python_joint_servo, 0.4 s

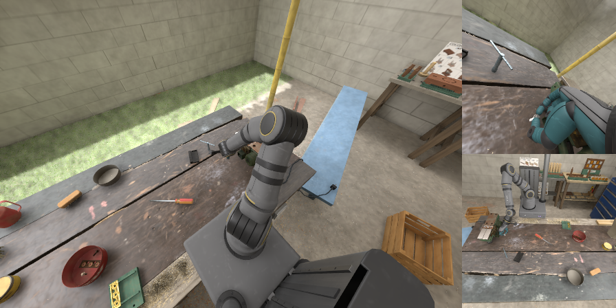R joints 71 35 47 129 -115 35 122, 418 -208 887, 3 2 -100, 62 -78 0, 2, tips 14 28 90, 16 47 92, 5 37 57. Torso joints 594. Base. Head -38 52. Camera -1 111 1560, 49 -39 -78, -62 -78 0
arm.servo_j([1.237, 0.618, 0.818, 2.248, -2.015, 0.609, 2.130])
arm.gripper.move(0.002)
arm.move_thumb(0.014, 0.028, 0.090)
arm.move_index(0.016, 0.047, 0.092)
arm.move_middle(0.005, 0.037, 0.057)
torso.move(0.594)
base.move(0.000, 0.000, 0.000)
head.move(-0.669, 0.899)

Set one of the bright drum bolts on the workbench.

arm.servo_j([1.107, 0.870, 0.745, 2.210, -2.224, 0.830, 2.366])
arm.gripper.move(0.001)
arm.move_thumb(0.015, 0.030, 0.089)
arm.move_index(0.016, 0.045, 0.091)
head.move(-0.667, 0.899)
